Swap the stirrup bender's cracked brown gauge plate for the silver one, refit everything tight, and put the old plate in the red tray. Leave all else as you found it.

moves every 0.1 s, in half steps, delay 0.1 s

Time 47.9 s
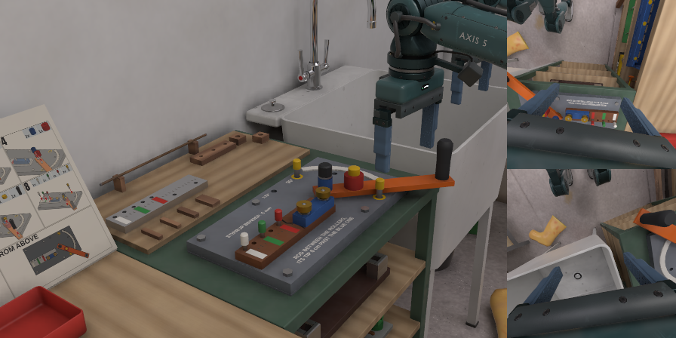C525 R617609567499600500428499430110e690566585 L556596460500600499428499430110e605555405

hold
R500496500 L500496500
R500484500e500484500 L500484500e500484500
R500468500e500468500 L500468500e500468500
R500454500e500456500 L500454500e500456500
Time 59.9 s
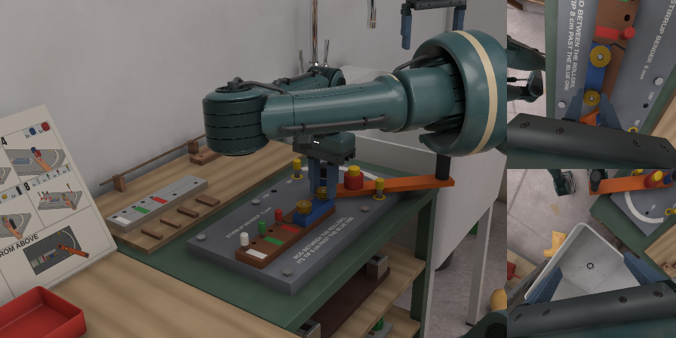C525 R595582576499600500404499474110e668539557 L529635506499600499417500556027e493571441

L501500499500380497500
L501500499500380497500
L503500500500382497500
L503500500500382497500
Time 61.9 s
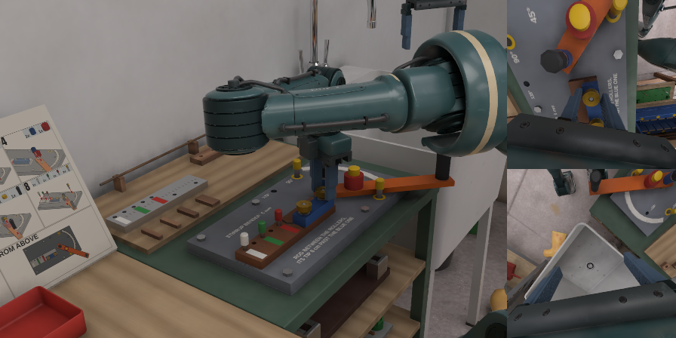C525 R596582576499600500404499474110e668539557 L529635506500600500542500409034e493570441

L500500500500618500500
L500500500500620500500
L500500500500620500500
L500498500501620501500
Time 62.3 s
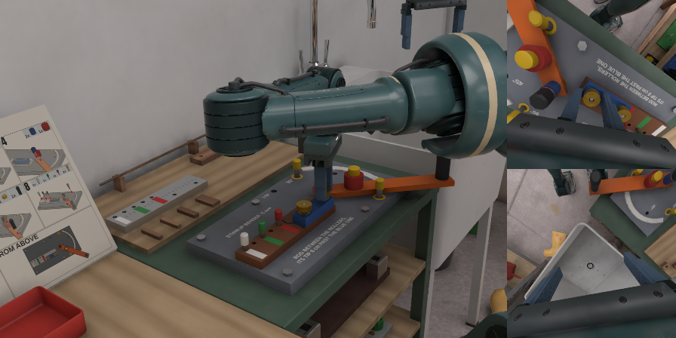C525 R596582576499600500404499474110e668539557 L529635506500600500457500410034e494571440

L500500500501618501500
L499500499499620501500
L499500499499620501500
L500500500500620500500
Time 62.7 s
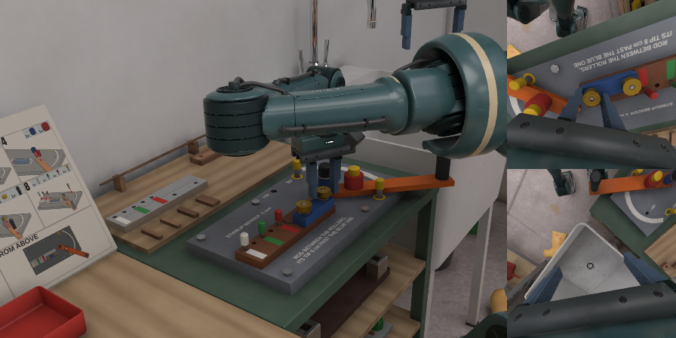C525 R596582576499600500404499474110e668539557 L529635505500600500403500474034e494571440

L500500500501618501500
L500500500501620501500
L501500499501620501500
L500500500500618500500
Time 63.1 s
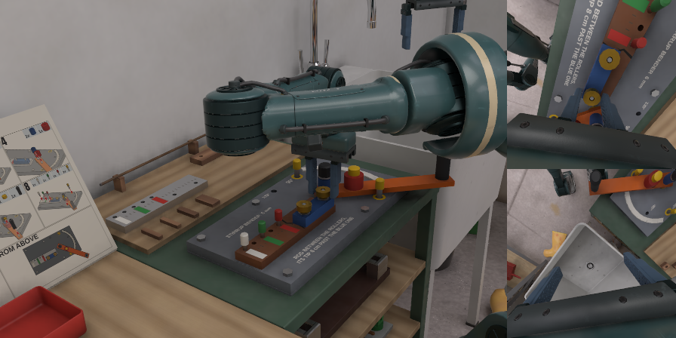C525 R596582576499600500404499474110e668539557 L529635505500600500418500558034e494570440

L500500500499618501500
L500500500500620503500
L500500500501620501500
L500500500500620500500
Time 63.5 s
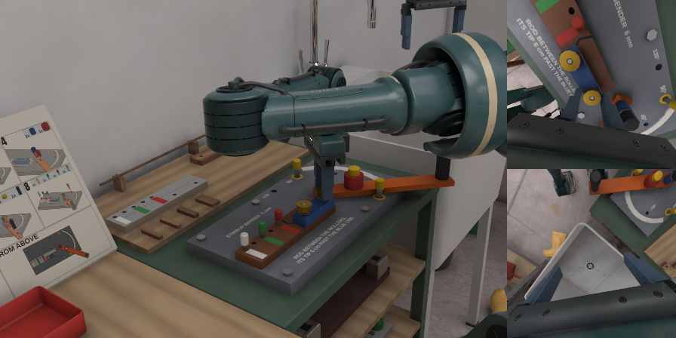C525 R596582576499600500404499474110e668539557 L529635505499600500491500600034e493571441

L500500500500620500500
L500500500501618501500
L500500500501618501500
L500500500501618501500
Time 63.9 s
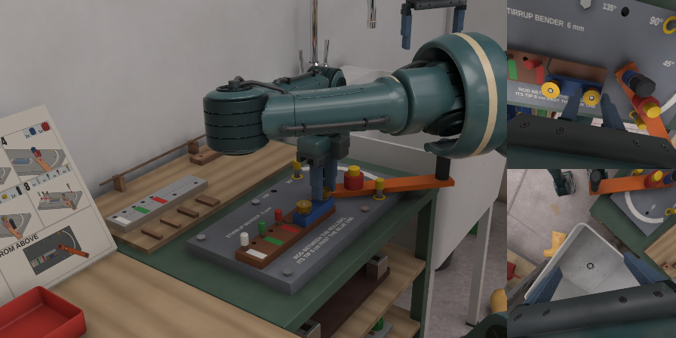C525 R596582576499600500404499474110e668539557 L529635505499600500571500571034e494570440

L500500500500612500500
L500500500500572500500
L500500500500528500466
hold
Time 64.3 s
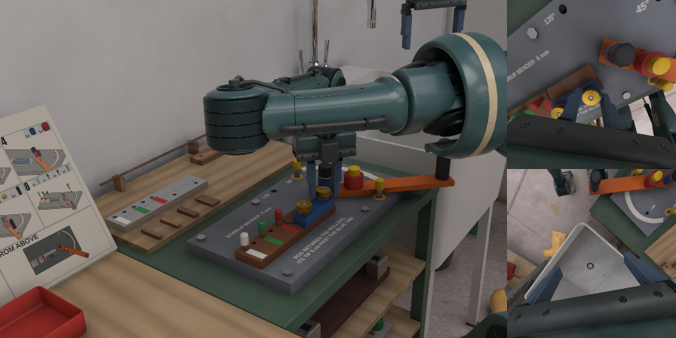C525 R596582576499600500404499474110e668539557 L529635505500600500599500514034e494570440

hold
hold
L500500500500492500500
L500500500500452500500
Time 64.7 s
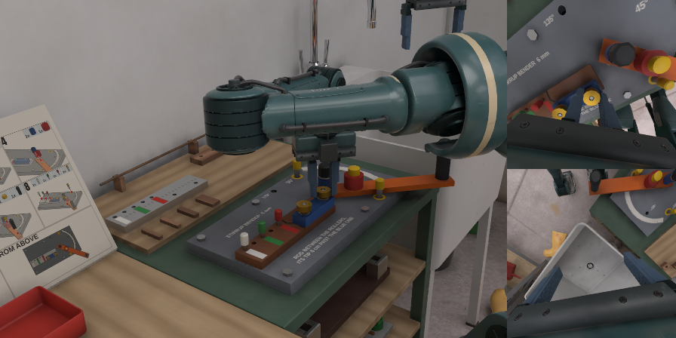C525 R595582576499600500404499474110e668539557 L529635505499600500599500514027e494570440

L500500500500406500500
L500500500499384499500
L500500500499380499500
L500500500500382497500
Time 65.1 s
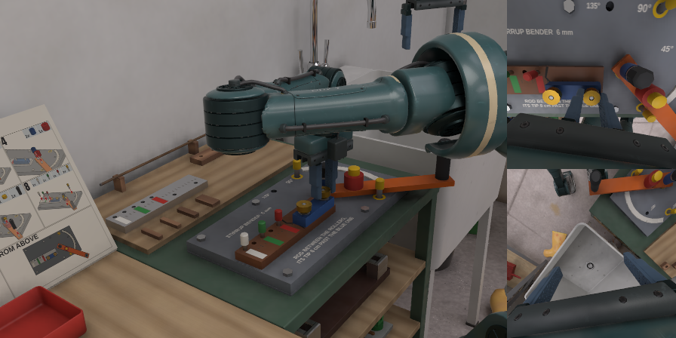C525 R596582576499600500404499474110e668539557 L529635505499600500570501572027e494570440

L500500500500380497500
L500500500500380497500
L500500500500380500500
L501500499500378500500
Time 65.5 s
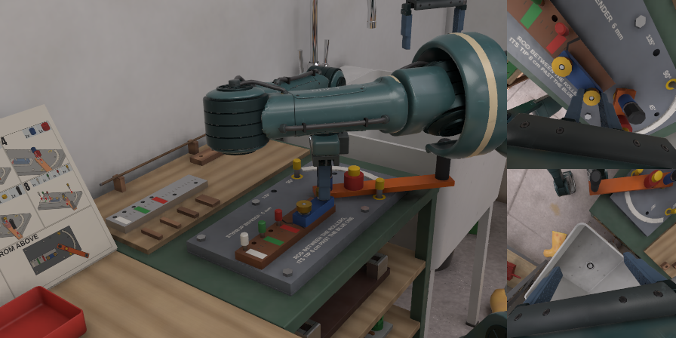C525 R596582576499600500404499474110e668539557 L529635506499600500490500599027e494570441

L501500499500382497500
Re501500501 L501500499500382497500e501504496
L500500497499382499500
L501500499499374499500
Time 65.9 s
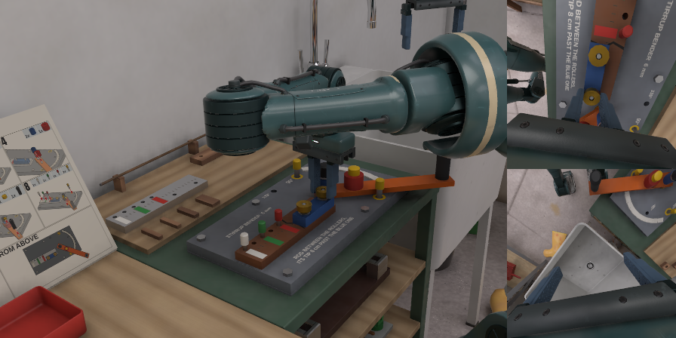C525 R596582576499600500404499474110e668539557 L529635506500600500420500560027e494570440

L501500499499374499500
L501500499500380497500
L501500499500380497500
L503500497500380497500
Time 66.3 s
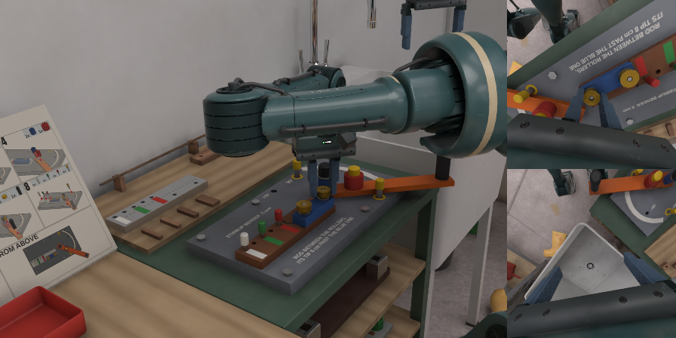C525 R596582576499600500404499474110e668539557 L529635506499600500404499472027e494571441

L503500497500380497500
L503500497501380496500
L503500497501382496500
L503500497501380496500
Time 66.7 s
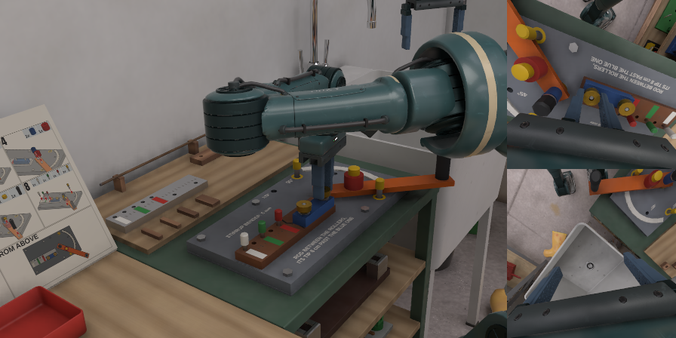C525 R595582577499600500404499474110e668539557 L529635506499600500460500408027e494571440

L503500500500382497500
L503500500500380497500
L503500500501390499500
L503500500501428499500
